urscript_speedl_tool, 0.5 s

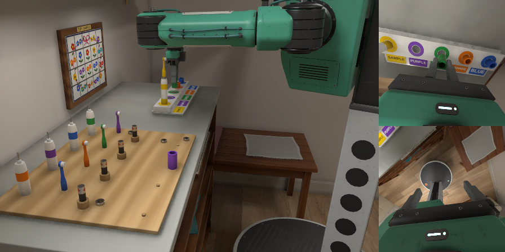R 312 90 1352, 0 100 0, 53 0 85, 110. L -56 339 1355, 0 100 -1, 18 1 98, 23. Base. Camera 426, 1 38 93, 100 -2 0

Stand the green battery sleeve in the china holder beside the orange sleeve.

speedl(in_tool([-0.001, 0.000, 0.000, 0.00, 0.00, 0.00]), a=5) # right
rq_move(0) # right
speedl(in_tool([0.002, 0.003, 0.017, 0.00, 0.00, 0.00]), a=5) # left
rq_move(216) # left
set_base([0.000, 0.000, 0.000])
